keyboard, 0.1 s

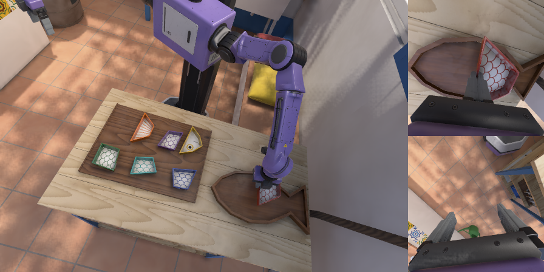R -575 657 864, 0 100 0, 77 0 -63, 94. L 376 783 267, 13 99 -1, 98 -13 -16, 3. Base. Camera 879, 16 85 51, 98 -19 0

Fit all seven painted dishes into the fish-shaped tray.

L> d17 f4 s8 x3
